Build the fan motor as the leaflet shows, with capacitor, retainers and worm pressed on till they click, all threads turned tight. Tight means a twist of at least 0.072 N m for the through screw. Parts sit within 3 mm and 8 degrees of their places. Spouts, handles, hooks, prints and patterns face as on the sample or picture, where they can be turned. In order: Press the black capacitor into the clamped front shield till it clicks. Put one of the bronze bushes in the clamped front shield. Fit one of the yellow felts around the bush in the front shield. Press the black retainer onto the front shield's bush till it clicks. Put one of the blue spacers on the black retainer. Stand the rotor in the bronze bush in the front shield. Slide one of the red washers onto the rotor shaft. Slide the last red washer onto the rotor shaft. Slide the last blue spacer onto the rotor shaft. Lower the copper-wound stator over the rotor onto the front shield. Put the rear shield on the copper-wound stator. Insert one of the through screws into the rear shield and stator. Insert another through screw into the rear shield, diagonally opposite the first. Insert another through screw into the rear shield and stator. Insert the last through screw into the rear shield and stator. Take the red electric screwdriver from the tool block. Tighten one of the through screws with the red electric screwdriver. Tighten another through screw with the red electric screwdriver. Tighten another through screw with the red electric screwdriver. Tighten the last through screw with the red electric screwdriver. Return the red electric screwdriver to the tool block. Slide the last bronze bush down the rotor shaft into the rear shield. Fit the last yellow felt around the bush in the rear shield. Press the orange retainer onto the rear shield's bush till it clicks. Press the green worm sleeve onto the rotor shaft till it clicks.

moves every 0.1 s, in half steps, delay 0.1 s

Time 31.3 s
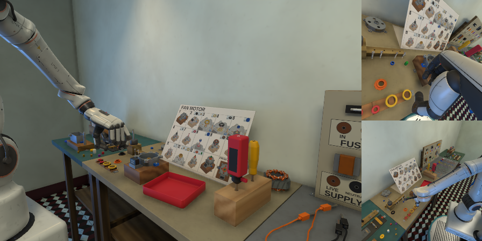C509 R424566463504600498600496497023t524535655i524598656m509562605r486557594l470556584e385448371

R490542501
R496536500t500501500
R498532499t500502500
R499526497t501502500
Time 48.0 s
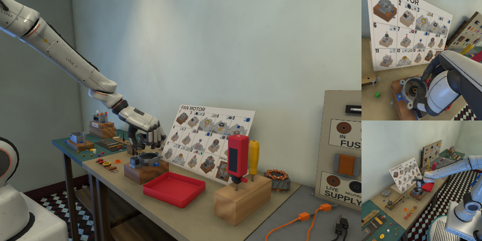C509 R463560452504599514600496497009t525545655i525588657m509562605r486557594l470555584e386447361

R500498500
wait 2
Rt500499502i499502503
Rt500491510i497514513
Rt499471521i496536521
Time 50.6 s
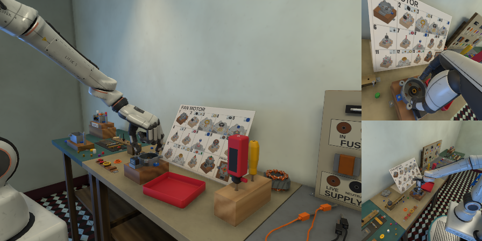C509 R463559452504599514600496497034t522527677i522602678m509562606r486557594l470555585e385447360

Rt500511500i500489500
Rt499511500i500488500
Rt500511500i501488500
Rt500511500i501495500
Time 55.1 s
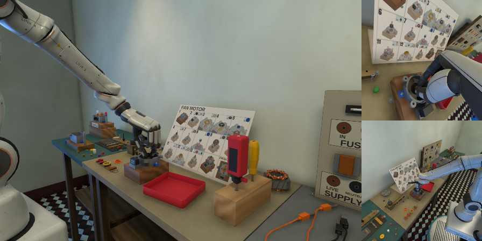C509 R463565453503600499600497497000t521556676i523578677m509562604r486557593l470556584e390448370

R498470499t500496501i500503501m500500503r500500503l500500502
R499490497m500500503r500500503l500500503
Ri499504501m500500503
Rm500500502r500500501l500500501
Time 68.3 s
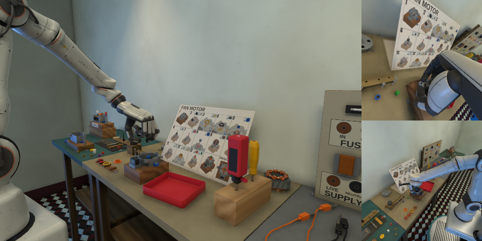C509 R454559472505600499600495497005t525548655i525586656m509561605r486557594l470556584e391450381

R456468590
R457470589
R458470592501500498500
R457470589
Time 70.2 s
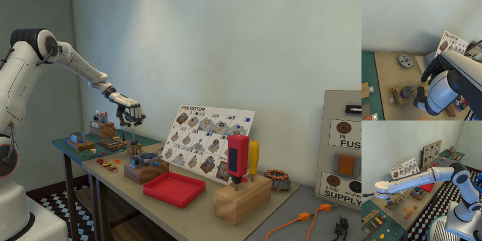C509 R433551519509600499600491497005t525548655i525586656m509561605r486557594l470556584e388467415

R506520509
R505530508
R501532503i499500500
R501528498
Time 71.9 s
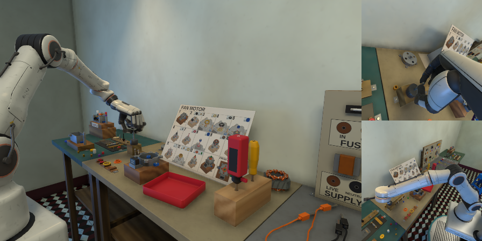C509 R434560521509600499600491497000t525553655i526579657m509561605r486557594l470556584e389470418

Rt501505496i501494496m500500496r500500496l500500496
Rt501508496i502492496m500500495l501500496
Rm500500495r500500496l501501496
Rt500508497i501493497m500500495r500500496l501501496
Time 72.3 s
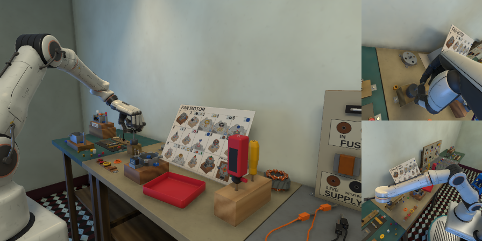C509 R434561521509600499600491497000t525554654i526578656m509561601r486557590l470556581e389470418

Rt501508497m500500496r500500496
Rm500500496r500501496l500501497
Ri501492496m500500496r500501496l500501497
R499494497
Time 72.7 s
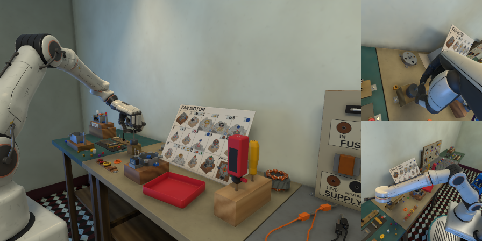C509 R434561521509600499600491497000t525554654i526578656m509562596r486557586l470557577e389470418

R501480498m500500496r499501496l500501497
R501462498
R499456497m500501497r499501497l500501498
R499454497m500502498r500502498
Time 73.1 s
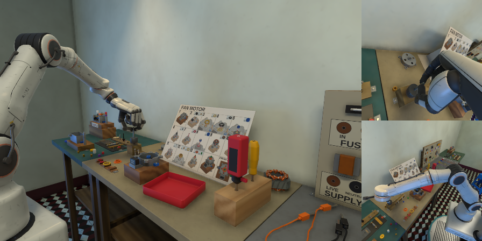C509 R434557521509600499600491497000t525554654i526578656m509562591r486558581l469558574e388469417

R502448497
R506440487
R517444461
R530452432
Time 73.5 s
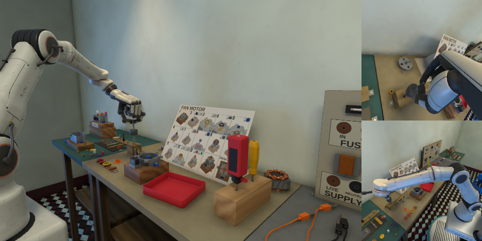C509 R434546520509600499600491497000t525554654i526578656m509563589r486560580l469559573e388467414

R539466414
R543478407
R542484408
R542484404
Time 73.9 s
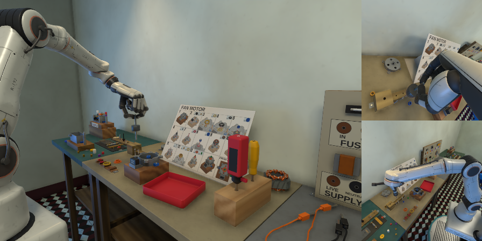C509 R441538503508600500600492498000t525554654i526578656m509564589r486560580l469559573e390457399

R541484406
R542484404
R541484406
R541482406
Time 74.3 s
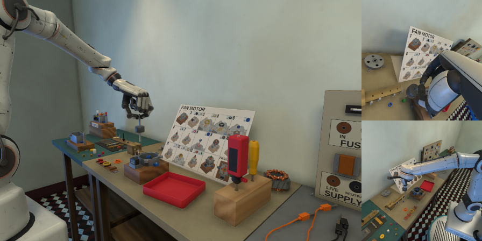C509 R451536483508600500600492498000t525554654i526578656m509564589r486560580l469559573e390450380

R543484407
R540488412
R535498420
R529510433
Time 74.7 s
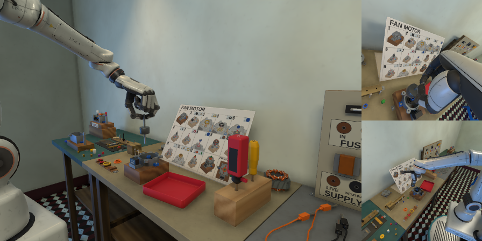C509 R459533462508600500600492498000t525554654i526578656m509564589r486560580l469559573e386447364

R519524458
R509530482
R502524497
R500508500498500499500
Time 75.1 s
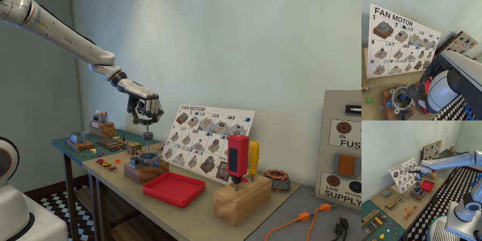C509 R464538452508600499600492498000t525554654i526578656m509564589r486560580l469559573e384447358

hold
R501500498
R501500498
hold
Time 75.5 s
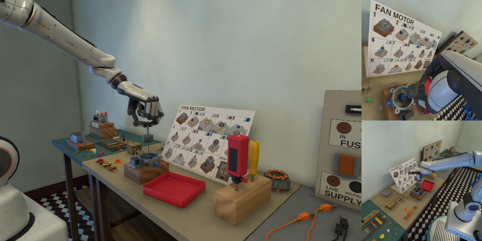C509 R464539452508600499600491498000t525554654i526578656m509564589r486560580l469559573e385447359

hold
hold
R500498500
R499498502
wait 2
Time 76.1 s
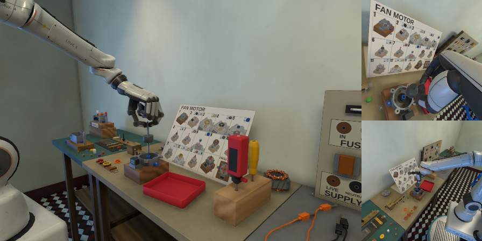C509 R464539453508600499600491498000t525554654i526578656m509564589r486560580l469559573e385447359

hold
R499504497
R499508497
R499510497
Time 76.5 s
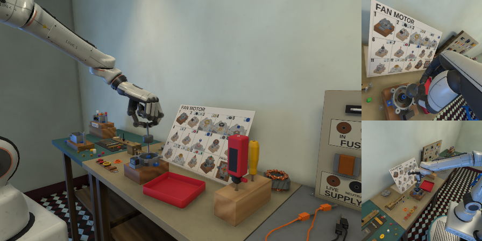C509 R464540453508600499600491498000t525554654i526578656m509564589r486560580l469559573e385447359

R499508497
R499508497
R500506500
R500506500
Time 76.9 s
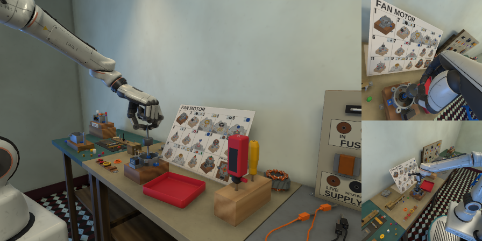C509 R463542452508600499600492498000t525554654i526578656m509564589r486560580l469559573e385447360

R500506500
R501508498
R501512498
R499516497
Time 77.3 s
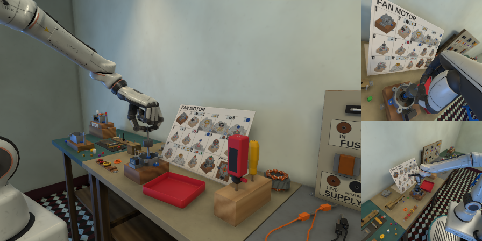C509 R464544453509600499600491498000t525554654i526578656m509564589r486560580l469559573e385447361

R499518497
R499516497
R501516498
R501524498
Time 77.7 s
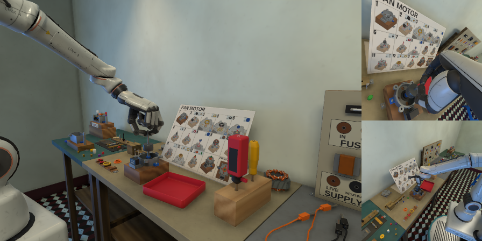C509 R464548452509600499600491498000t525554654i526578656m509564589r486560580l469559573e386447362

R500530500
R498524499
R499512497
hold
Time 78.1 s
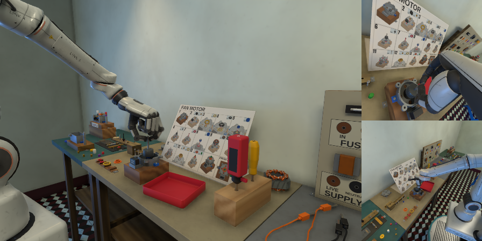C509 R463554452509600498600491498000t525554654i526578656m509564589r486560580l469559573e387447364

hold
Rt500506498i501494497r500501500
Rt500502499i500498499
Rt500499500i500501500r500499500
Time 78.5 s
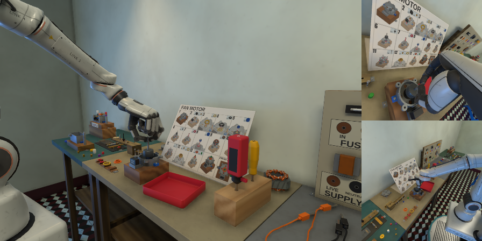C509 R464554452509600499600491498000t524554654i526578656m509564589r486560580l469559573e387447364

R500500500t500499500i500501500r500499500
Rt500498500i500502500
Rt500498500i500502500
Rt500495500i499506500m500499502r500500502l500499502
Rm500499508r500497504l501498505
Rt500498500m500499508r500498508l500498504
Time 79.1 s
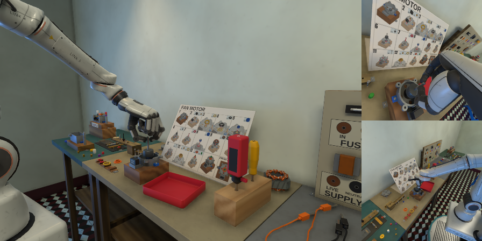C509 R464554453509600499600491498001t524550654i526582657m509563590r486560580l469559573e387447365

Rm500500509l501498508
Rm500500503r500500504
Rm500500503r500500503l501499506
Rm500500503r500500503
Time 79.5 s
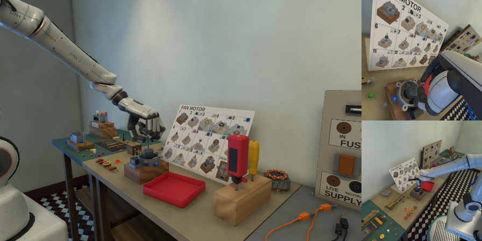C509 R464554453509600499600491498004t524548654i525586657m509562599r486557588l469556581e387447365

Rr500500503
Rm500500503r500500503
R499496497t500499500i500501500m499500503r500500503
R499480497
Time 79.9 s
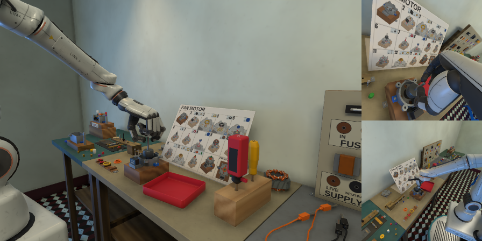C509 R464554453509600499600491498004t524548654i525586657m509562602r486557592l470555584e387447365

R498464499m500500502
R493452503500496500500
R483454508500490500500i500499500
R454482521499484502500
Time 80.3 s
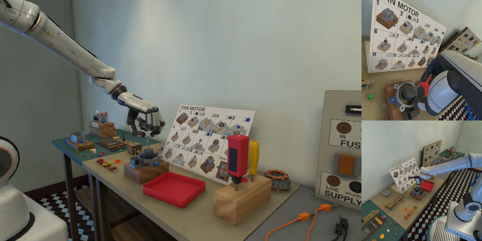C509 R463547453509600499600491499005t524547654i525587657m509562605r486557594l470555584e386447361

R429512536499476502500
R416532542501472503500
R416540542501472503500
R416542542500472504500
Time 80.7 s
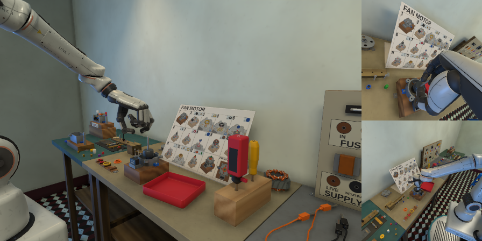C509 R450548460508600500599492515005t524547654i525587657m509562605r486557594l470555584e385447359

R416542542500472504500
R416542542501470506500
R416542542501470506500
R416542542501472506500
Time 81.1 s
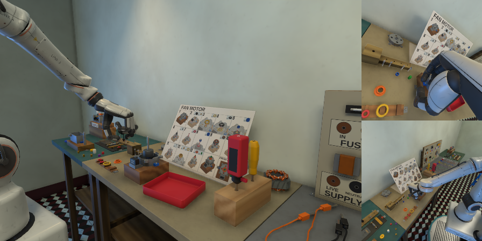C509 R431557470507600500593493536005t524547654i525587657m509562605r486557594l470555584e385447362

R418542541501472503500
R418544541500472504500
R419544540501472506500
R432546534501474506500
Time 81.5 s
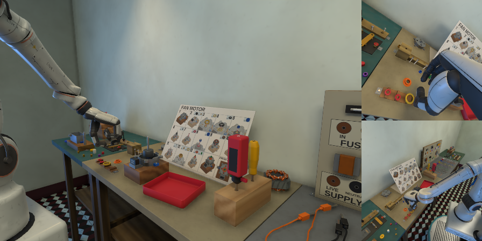C509 R413566479506600501584495555005t524547654i525587657m509562605r486557594l470555584e385448370

R447548526501478503500
R467548515501484503500
R485542505502490504500
R498526499502496504500
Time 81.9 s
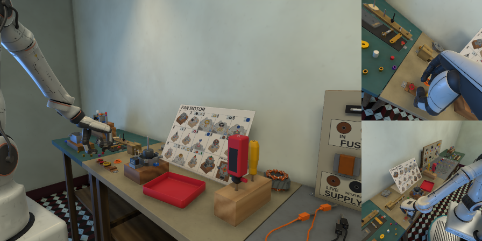C509 R401577486505600501574496567005t524547654i525587657m509562605r486557594l470555584e383449378

hold
hold
hold
hold
